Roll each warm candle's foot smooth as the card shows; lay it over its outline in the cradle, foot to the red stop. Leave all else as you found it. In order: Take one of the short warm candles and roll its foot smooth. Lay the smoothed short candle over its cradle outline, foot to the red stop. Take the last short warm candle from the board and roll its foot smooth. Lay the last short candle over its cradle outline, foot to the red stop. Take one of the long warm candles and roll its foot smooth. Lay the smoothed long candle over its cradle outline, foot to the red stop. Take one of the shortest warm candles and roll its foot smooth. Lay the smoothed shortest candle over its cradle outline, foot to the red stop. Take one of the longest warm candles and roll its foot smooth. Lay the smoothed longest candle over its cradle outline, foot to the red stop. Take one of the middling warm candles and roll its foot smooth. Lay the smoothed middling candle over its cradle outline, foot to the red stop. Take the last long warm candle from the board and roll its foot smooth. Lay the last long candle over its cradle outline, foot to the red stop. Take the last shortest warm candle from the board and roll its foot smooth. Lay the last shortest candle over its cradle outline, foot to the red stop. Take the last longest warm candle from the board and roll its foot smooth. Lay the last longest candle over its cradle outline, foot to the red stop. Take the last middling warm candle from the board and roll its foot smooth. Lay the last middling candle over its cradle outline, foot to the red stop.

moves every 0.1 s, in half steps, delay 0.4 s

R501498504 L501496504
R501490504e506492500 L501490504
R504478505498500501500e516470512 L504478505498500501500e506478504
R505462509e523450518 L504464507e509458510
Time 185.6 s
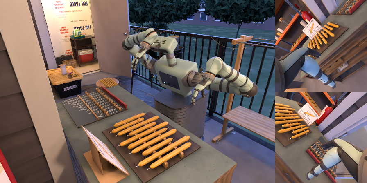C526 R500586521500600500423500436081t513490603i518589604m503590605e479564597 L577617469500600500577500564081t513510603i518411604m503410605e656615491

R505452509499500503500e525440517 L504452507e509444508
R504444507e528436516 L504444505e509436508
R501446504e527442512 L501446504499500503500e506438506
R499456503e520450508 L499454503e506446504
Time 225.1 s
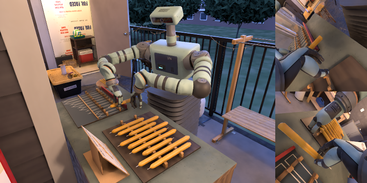C526 R460628486489599510561515422015t512525604i519552605m503553605e437587570 L493632476513596476565473429028t513481604i518441605m503440605e568586443

R413502543503502495500 L475498443493508492500
R431504535504500499500t504519493i498489496m500493497 L479498448493508492500
R454502526504500499500 L485496461494506494500
R473500515 L492496475496504495500
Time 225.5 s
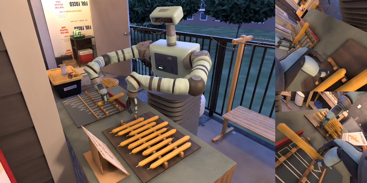C526 R438628497498599514560513421015t511525604i519552605m503553605e434587579 L487632462519594471557465426028t513481604i518441605m503440605e562585445

R492498507 L498496488
hold
hold
L503498501
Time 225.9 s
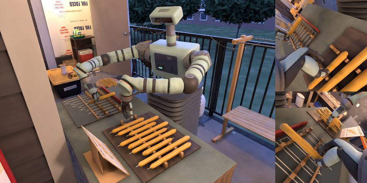C526 R427630502500599516560513421015t513525604i518552605m503553605e434587581 L483632453523591467551460424028t513481604i518441605m503440605e555583448

hold
hold
R501496502 L501498502
R499496503 L499498504
hold
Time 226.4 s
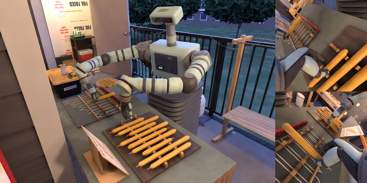C526 R426630503500599516560513421015t513525604i518553605m503553605e434587581 L483632453523591466551459424028t513481604i518441605m503440605e555583448

L501496502
hold
hold
R501506504 L506510498
R501518504501502502500 L509522495
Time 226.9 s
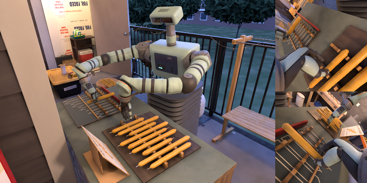C526 R426630503500599516560513421015t513525604i518553605m503553605e434587581 L482632453523591466551459424028t513481604i518441605m503440605e555583448

R501528502499502503500 L508526493
R501532502 L508528491
R501526504t501519493i500487496m500494498 L508520493
R503520503 L507512496
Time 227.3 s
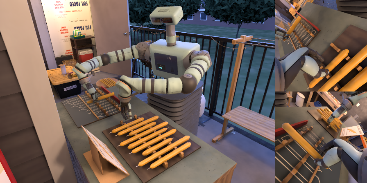C526 R426631503499599516560513421015t513525604i518553605m503553605e434588582 L483634453523591466551459424028t513481604i518441605m503440605e555585448

R504512501
R503504501
R503500501
hold
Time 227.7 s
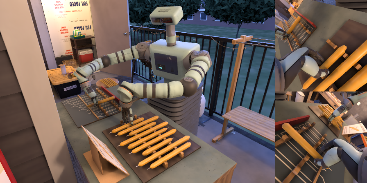C526 R425638503499599516559513421015t513525604i518553605m503553605e434592582 L484640451523591467551459424028t513481604i518441605m503440605e556588448

L502498499
hold
Rt501514495i499491497m500495498 Lt500497500i500501500m500503500
Rt500505499i499497499m500498499 Lt500495500i500506500m500505500
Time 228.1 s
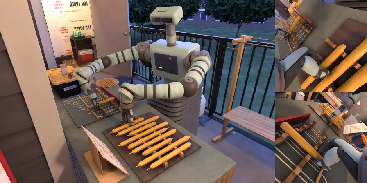C526 R425640503499599516559513421015t513525604i519553606m503553605e434593582 L484640451523591466551459424028t513481604i518441605m503440605e556588448

R503496501t500499500i500501500m500501500 L503496503i500509500m500505500
R503494501t500499500i500501500m500502500 L505496503t500496500i500504500m500505500
R503492501t500499500i501502500m500502500 Lt500497500m500505500
R502488499t500498500i500502500m500503500 Lt500497499i500501499m500501499
R502480499t500495500i500506500m500505500 Lt501489497i499507498m500502498
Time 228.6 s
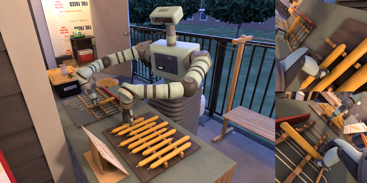C526 R426640503499599516559513421016t512524604i518553606m503553605e434593582 L484640450523591466551459424021t513478604i518444605m503444605e556588448

R505468496499500503500t500496500 Lt502482494i499512496m500505497
R510458492i499503500 L505496503t502482494
R526454489498498507500 L505490503t501482494i500512496m501506498
R546452485495496512500m501500500 L503482501
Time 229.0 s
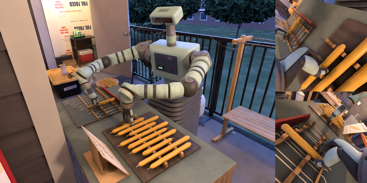C526 R425638503499599516559513421021t512522604i519556606m503556605e434592582 L484640451523591466551459424018t513476604i518446605m503446605e556588448

R568452478494494519500 L503470501
R586452472491492524500 L504460505499500504500
R590454467490490526500 L504460524502498512500
R588456461490490526500 L501466548505496522500
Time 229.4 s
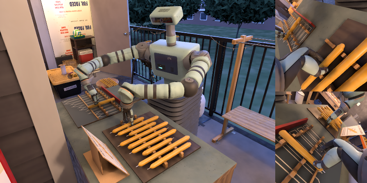C526 R431628500493599514560515421028t512519604i518560606m503560605e433587582 L484639451523591467551459424015t513475604i518447605m504446605e557587447

R585460458490490526500 L499474574510492537500
R583468458490492526500 L499482595511490547500
R576480463492494520500 L500486603512490549500
R567494468494494513500 L498492604513492546500e532562502
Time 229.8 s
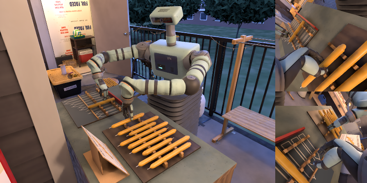C526 R449619492472596505561522424028t512519604i518560606m504560605e434581577 L484631456515593468556465425015t512475604i518448605m504446605e561585445

R559508475496496508500 L498502591510494537500
R551514481 L497510575508496525500
R537514490 L496508554506498517500t503482494
R526510496 L498506534503498510500
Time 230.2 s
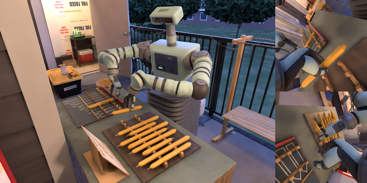C526 R463614484458591498561527426028t512519604i518560606m504560605e438578566 L483628475487596475568490427015t512475604i518448605m504446605e570594443

R515504499 L502502518
R505498503 L502500506501500502500
L501498502
hold
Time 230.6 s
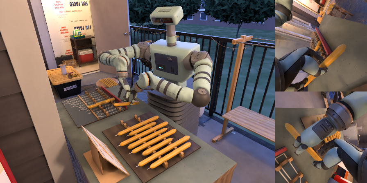C526 R473618480456590497561528426028t512519604i518560606m504560605e441579560 L481630490471593479570506429015t513475604i518448605m504446605e571603446

hold
hold
hold
R499498504
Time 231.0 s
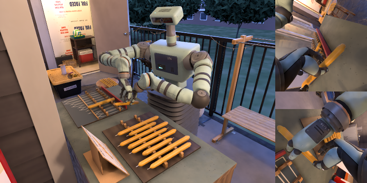C526 R474618480456590497562527426028t512519604i518560606m504560605e441579559 L481631491470593479570507429015t513475604i518447605m504447605e571603446

hold
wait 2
R497508499506504506500m500501500
R495518497512506511500
R493522498509506510500
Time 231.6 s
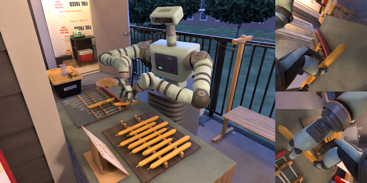C526 R474618480456590497562527426028t512519604i518560606m504560605e441579560 L481631491470593479570507429015t513475604i518447605m504447605e571603446

R490522501506504506500
R492516502
R494510502
hold
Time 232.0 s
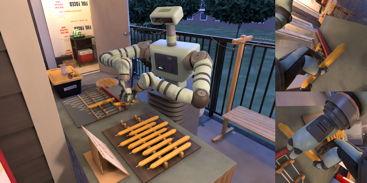C526 R472622480451587504557535426029t512519604i518560606m504561605e442579557 L481631491470593479570507429015t513475604i518447605m504447605e571603446

hold
hold
hold
Rt500503500i500495500m500497500
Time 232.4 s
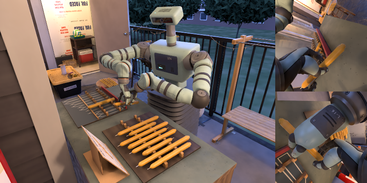C526 R471625480450587505556537426029t512519604i518560606m504561605e442580557 L481631491470593479570507429015t513475604i518447605m504447605e571603446

Rt500505500i500493500m500491500
Ri500493499m500492500
Rt500504500i500494499
Rt500501500i500498500m500496500
Rt501506499i500495499m500498499
R501496502t501514496i499490497m500496498
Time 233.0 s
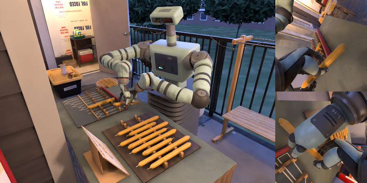C526 R471625480450587505556537426019t512523604i518554606m504554606e442580557 L481631491470593479570507429015t513475604i518448605m504447605e571603446

Rt502520493i499487495m500494497
Lt504482493
Rt502520493i500486495m500493497
Lt503486496i499509498m500505499
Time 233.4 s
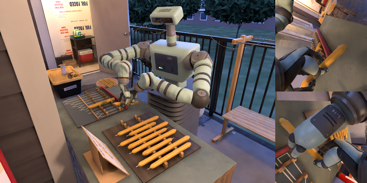C526 R471625480450587505556537426017t513523605i518552606m504552606e442580557 L481631491470593479570507429015t513475604i518448605m504446605e571603446

R503496503i499486495 L503498503t500495499i500503499m500502499
R503498503498500501500 Lt499501500i500500499m500500499
R499496503496498499500 L506494506499498496500t500501500i500499500m500499500
R494494502493496498500 L510488511500498494500t500502500i500498500m500498500
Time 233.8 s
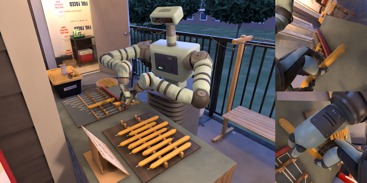C526 R471625480450587505556537426015t513525604i519552605m504552605e442580557 L481631491470593479570507429015t513474604i518447605m504446605e571603446

R490494503491494499500 L514482517503498489500t500502500i500498500m500497500
R492496502487492498500 L516480522501496485500t500504500i500497500m500496500
R497496505484492497500 L517490526503494482500i500496500
R502500508486492496500 L517500526505494482500
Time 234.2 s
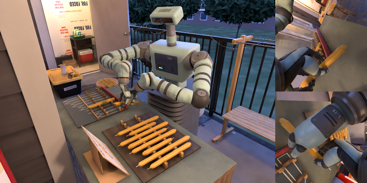C526 R471625480451587503557535426015t513525604i517552605m503552605e442581558 L482630492471593479571506430019t513477604i518446605m504445605e570602446

R506506506491494497500 L517510526504494480500m500499500
R510512505494496500500 L516516524501494479500t500501500
R510516505 L516520524502494480500
R510514505 L514518523505494482500
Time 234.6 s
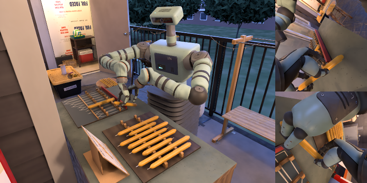C526 R469625480453588490563525426015t513525604i517552605m503552605e439585564 L486629497485597480574498433026t513480604i518442605m504441605e566597445

R508510504 L510514518503496484500
R505506503 L508508512501498489500
Li499499500
hold
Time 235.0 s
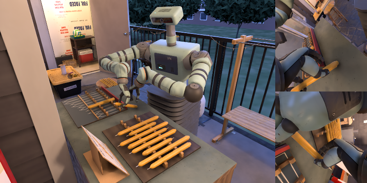C526 R471628481453587486564523427015t513525604i517552605m503552605e439588565 L489633501499598481576489436027t512481604i518441605m504441605e561595447

hold
hold
L503504501t500498500i500501500m499502500
L503512501502500499500t500492500i500507500m499508500
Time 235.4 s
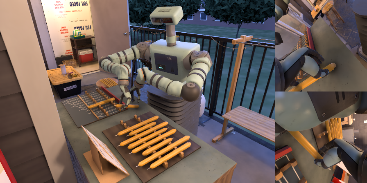C526 R472630481453587487564523427015t513525604i517552605m503552605e439589565 L491635503506598483576484437028t512481604i517440605m504441605e559594447

Rt501519493 L502512499t500490500i500510500m500510500
L502508499t500496500i500509500m500505500
Lt500497500i500504500m500504500
Lt501500500i500499500m500501500
L503498501t501493498i500503499m500503499
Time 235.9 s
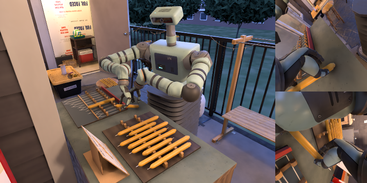C526 R472630481453587487564523427015t513525604i517552605m503552605e439589565 L491637503506598483576485437020t513477604i517444605m503445605e560596448

Lt500497500i500502500m500501500
R503498501503502501500 L504498499503502501500t500495498i500504499m500502499
R505498496516512518500 L508500493516510518500t499502501i500499501m500500501
R508498493530522534500 L515504487532520534500t500498500i500501500m500501500
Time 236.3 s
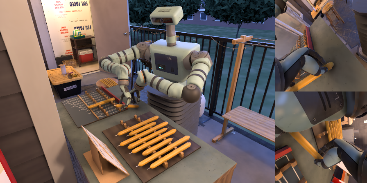C526 R472630481453587487564523427015t512525604i517552605m503552605e439589565 L491638503506598483576485437011t513473604i517449605m503450605e560596448

R511498490535524537500 L519510481535522537500t501491497i500505498m500503499e598582504
R510498492528518529500 L512512484526516529500t501494498i500504498m500502499e569564511
R499492504489494491500 L494510500489492491500t500504501i500498501m500499500e477490501
R487488517448468450500 L476504518450466451500i500495502e373412503
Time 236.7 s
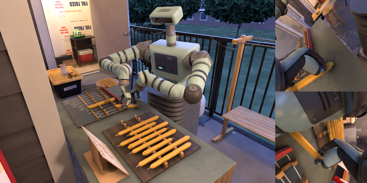C526 R471630481442581501554540426015t512525604i517552605m503552605e443583556 L492638502493600496571502430006t513469604i517451605m503451605e570604446

R474492530431454430500 L463506529431454430500t499501501i500501500m500504499e316372535
R473498526434456431500 L465506528434456431500e323376570
R494496506480488483500 L493498504480488483500t499493498
R517496488537526543500 L524490482538526545500
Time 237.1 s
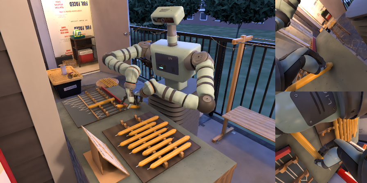C526 R473629479442581502553540425015t512525604i517552605m503552605e441586561 L493640501492600496571503430003t514466602i517453605m503448606e565602447

R533498472565544569500 L543494465567544571500
R529498474567544571500 L540500462567544571500
R506492498521516525500 L511502488521514525500
R485488519464478466500 L478500518464476466500
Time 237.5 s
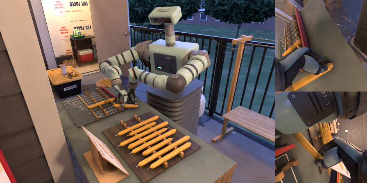C526 R470630482460589479568513428015t512525604i517552605m503552605e438591569 L489640504514596477578475442004t514469604i517454604m503451605e556595449

R469494535436456432500 L458504539436458432500e327386531
R470498531430452426500 L459508534430452426500e313374571
R490498509470482472500 L488500508470480472500e428448532
R513496487528522533500 L522492482528520535500e588564459
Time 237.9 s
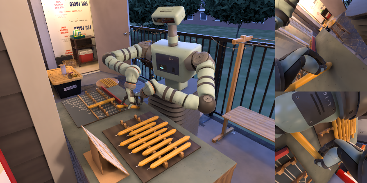C526 R473629479444583497557535425015t512525604i517552605m503552605e441584560 L493640501496600492573497432004t514468603i518454604m503449606e567602447

R534496470563540566500 L543492465564542568500
R533500472570546572500 L544500461570546574500
R511494494531524536500 L515502482533520536500
R487488517474484477500 L483500514476482476500
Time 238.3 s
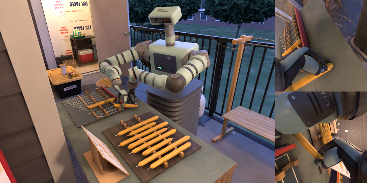C526 R469630483463590476570510429015t512525604i517552605m503552605e437592571 L488640505517595475578471444004t514469604i517454604m503451605e554593450

R471494533440460438500 L461502536440462438500
R469498533429452424500e457626665 L457508537429452424500
R485496513457474459500e487572588 L483502514460472460500
R510496491516514522500e507470456 L517494486518512524500
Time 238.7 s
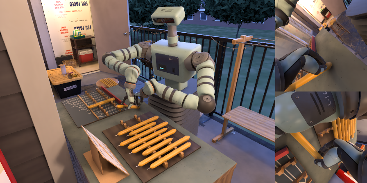C526 R474629478438578506549545426015t512525604i517552605m503552605e442582558 L494640500488599500570509429004t513467603i518454604m503448606e569604446

R532498475560538561500 L538492469560540562500
R533500471572546573500 L544498461570548574500
R513496489543530547500 L522500476541528548500
R492490513486492488500 L490500508486490490500
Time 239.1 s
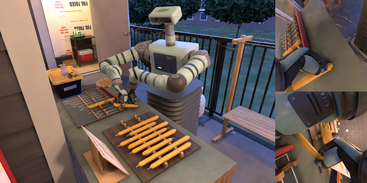C526 R469630483466590472571506430015t512525604i517552605m503552605e437594572 L488640505520594473578468446004t513469604i517454604m503451605e552591451

R476492531445464442500 L465502534445464442500e355406520
R469498533430452426500 L458506539430452426500
R480498517448466450500 L475504519448466450500
R504496494503506510500 L508496491506504511500
